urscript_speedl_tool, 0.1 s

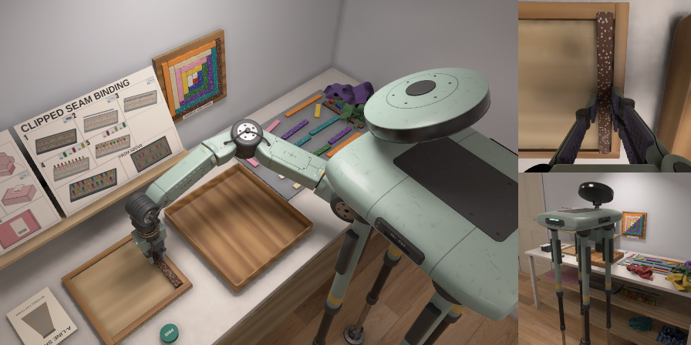R -296 1157 699, -3 100 3, 73 0 68, 21. Base. Camera 1203, 2 74 67, 100 -2 0

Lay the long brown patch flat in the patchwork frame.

speedl(in_tool([-0.021, 0.005, -0.001, 0.00, 0.00, 0.00]), a=5)
rq_move(232)
set_base([0.000, 0.000, 0.00])
